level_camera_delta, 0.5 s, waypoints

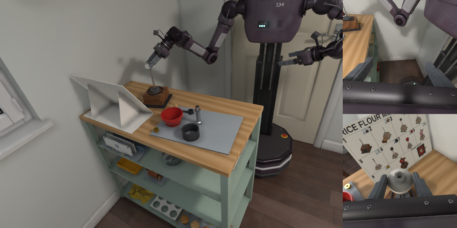R -189 443 1128, -77 57 -27, -33 0 94, 52. L 514 486 1033, -66 36 66, 71 0 70, 110. Base. Camera 1574, -9 58 81, 99 15 0

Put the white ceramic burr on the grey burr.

R501593499500500500490 L500500500 B500500500
